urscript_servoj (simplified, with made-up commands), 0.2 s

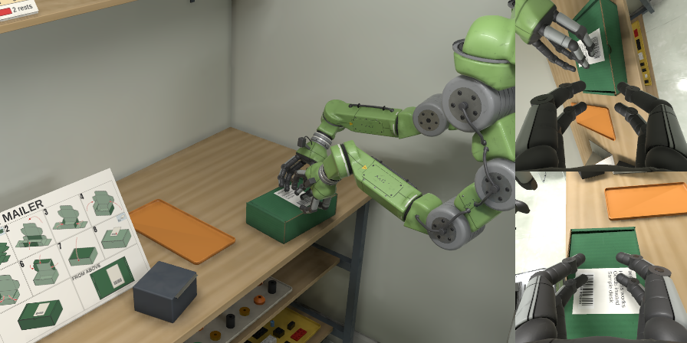R joints 3 14 41 26 71 -92 28, 618 -55 110, 15 67 -73, 98 -22 0, 44, tips 18 -30 147, 18 30 147, -18 31 147, -18 -30 146. L joints -14 -33 54 82 32 -74 4, 529 40 165, 58 -33 -75, -65 36 -67, 45, tips 18 31 147, 18 -30 147, -18 -30 147, -18 30 147. Torso joints 799. Base. Camera -204 1471 1091, 46 -75 -47, -84 -54 3
right: servoj([0.0523, 0.2485, 0.7225, 0.4474, 1.2461, -1.6001, 0.4874])
right: rq_move(166)
right: set_thumb([0.018, -0.030, 0.147])
right: set_index([0.018, 0.030, 0.147])
right: set_middle([-0.018, 0.031, 0.147])
right: set_ring([-0.018, -0.030, 0.146])
left: servoj([-0.2462, -0.5750, 0.9438, 1.4304, 0.5560, -1.2877, 0.0746])
left: rq_move(164)
left: set_thumb([0.018, 0.031, 0.147])
left: set_index([0.018, -0.030, 0.147])
left: set_middle([-0.018, -0.030, 0.147])
left: set_ring([-0.018, 0.030, 0.147])
set_torso([0.799])
set_base([0.000, 0.000, 0.0000])

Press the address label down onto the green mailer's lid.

right: servoj([0.0530, 0.2894, 0.6362, 0.4238, 1.2425, -1.5519, 0.4115])
right: set_middle([-0.018, 0.030, 0.147])
right: set_ring([-0.018, -0.030, 0.147])
left: servoj([-0.2458, -0.5693, 0.9414, 1.4243, 0.5556, -1.2858, 0.0734])
set_base([0.000, 0.000, 0.0001])
